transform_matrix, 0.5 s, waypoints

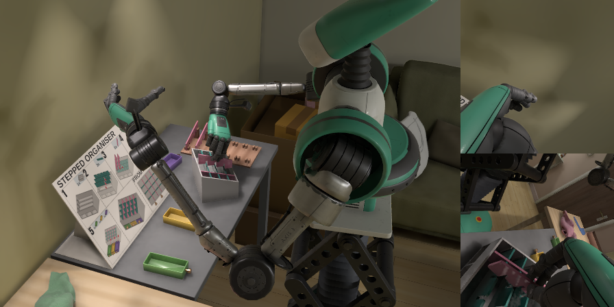R 408 -309 910, 25 24 -94, -49 87 9, 0, tips 15 39 124, 24 52 126, 5 52 125, -10 42 56, -22 41 51. L 501 75 1333, -4 -98 17, -99 7 13, 96, tips 15 12 123, 21 -106 124, 4 -106 125, -13 -107 122, -28 -104 102. Base. Camera 41 1158 1920, 18 -82 -55, -98 -22 1
right matrix: -0.834 -0.491 0.250 0.408 -0.438 0.866 0.241 -0.309 -0.335 0.092 -0.938 0.910; gripper: 0.000; thumb: 0.015 0.039 0.124; index: 0.024 0.052 0.126; middle: 0.005 0.052 0.125; ring: -0.010 0.042 0.056; little: -0.022 0.041 0.051
left matrix: 0.138 -0.989 -0.043 0.501 0.167 0.066 -0.984 0.075 0.976 0.129 0.174 1.333; gripper: 0.096; thumb: 0.015 0.012 0.123; index: 0.021 -0.106 0.124; middle: 0.004 -0.106 0.125; ring: -0.013 -0.107 0.122; little: -0.028 -0.104 0.102
base: 0.000 0.000 0.000

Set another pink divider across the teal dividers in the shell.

right matrix: -0.833 -0.494 0.249 0.408 -0.441 0.864 0.242 -0.310 -0.335 0.092 -0.938 0.897; thumb: 0.016 0.057 0.117; index: 0.021 0.041 0.122; middle: 0.006 0.043 0.121; ring: -0.010 0.043 0.056; little: -0.021 0.041 0.052
left matrix: 0.138 -0.989 -0.043 0.500 0.167 0.066 -0.984 0.075 0.976 0.129 0.174 1.333
